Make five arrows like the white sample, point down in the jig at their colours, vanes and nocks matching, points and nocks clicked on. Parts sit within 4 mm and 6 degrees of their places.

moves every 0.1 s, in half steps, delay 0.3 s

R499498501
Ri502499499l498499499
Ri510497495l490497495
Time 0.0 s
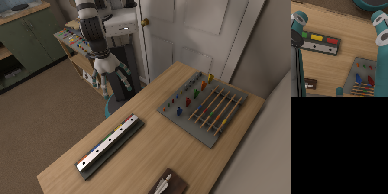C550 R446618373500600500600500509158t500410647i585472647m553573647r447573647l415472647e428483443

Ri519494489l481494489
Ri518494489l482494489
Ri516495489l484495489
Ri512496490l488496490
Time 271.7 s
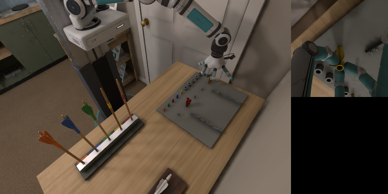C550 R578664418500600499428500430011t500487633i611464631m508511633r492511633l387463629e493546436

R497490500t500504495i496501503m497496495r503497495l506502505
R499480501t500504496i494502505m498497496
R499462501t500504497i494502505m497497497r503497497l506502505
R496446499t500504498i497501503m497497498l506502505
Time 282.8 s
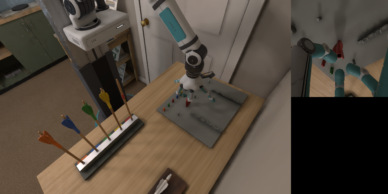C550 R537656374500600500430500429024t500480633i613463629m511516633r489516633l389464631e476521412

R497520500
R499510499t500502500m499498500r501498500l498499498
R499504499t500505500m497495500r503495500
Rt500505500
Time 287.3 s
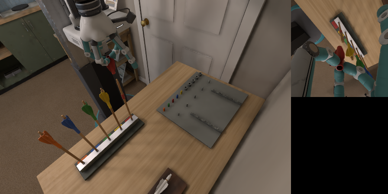C550 R459573350501600500432500427009t500487632i593469643m508510632r492510632l403469642e417471434

R499524501
R497526503
R498532506
R498542509
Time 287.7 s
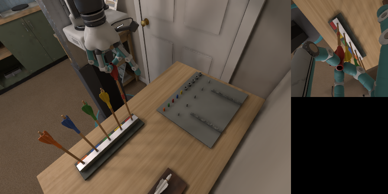C550 R459579348501600500433500426009t500487632i593469643m508510632r492510632l403469642e419472431

R499548510
R498550511
R498548511
R496542510
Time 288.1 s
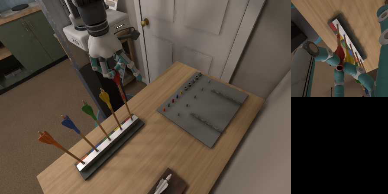C550 R459587350501600500433500426009t500487632i593469643m508510632r492510632l403469642e420473428

R498530506
R499520504
R499512501
hold
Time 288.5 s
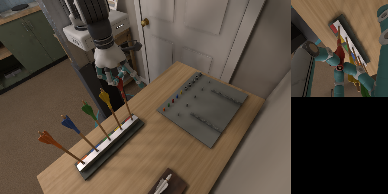C550 R459597351501600500433500426009t500487632i593469643m508510632r492510632l403469642e422475425

hold
hold
hold
hold
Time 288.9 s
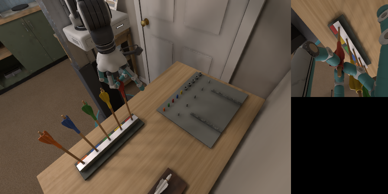C550 R460599351501600500433500426009t500487632i593469643m508510632r492510632l403469642e422475424

R497500503
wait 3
R499498501t500501499m499499499r501499499l497499498
Rt500500501m500499500r500499500l499500500
R499496501t500499500m500501500r500501500
R497494500m501501500r499501500
R497486500t500499499
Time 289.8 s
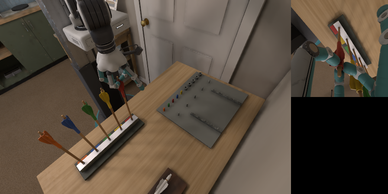C550 R460599352501600500433500426010t500487632i593469643m508510633r492510633l403469642e422475424

R497474500503500500500t500498500i501500499m501501500r499502500
R499456501t500494500i504499498m503504500r497504500l497499498
R501446501500498500500t500495500i511497494r497504500l491497493
R513450498497490500500i512496492l488496491
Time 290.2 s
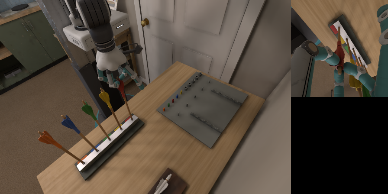C550 R460597352501600500433501426013t500485632i593469643m509511633r491511633l403469642e422474425

R528466496497480500500t500499500i512496491r499502500l489496491
R549498496499466499500i505498496r500501500l492497493
R565528499499456499500i505499496
R570558509500450500500i505499496l496498496
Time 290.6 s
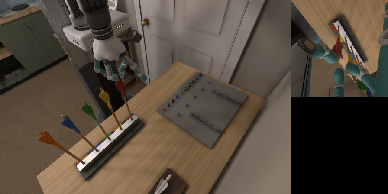C550 R463587351501600499439500421022t500481632i604466636m511515633r488515633l392465634e421473429

R570576517501448501500t500501500
R562592526504450501500i504499496
R556602531504450501500i503499497
R547606531504448501500i503499497l499500499
